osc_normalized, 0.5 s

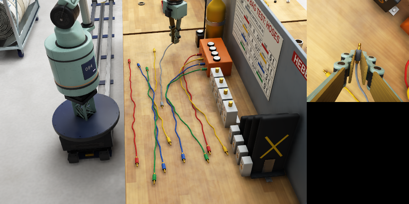R 590 291 887, -2 4 -100, 93 -35 -3, 13. Base. Camera 1419 -1261 1895, -41 64 -65, 86 51 -4

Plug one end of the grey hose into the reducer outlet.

[0.133, 0.447, -0.073, -0.003, -0.037, -0.589, 1.00, 0.000, 0.000, 0.000]
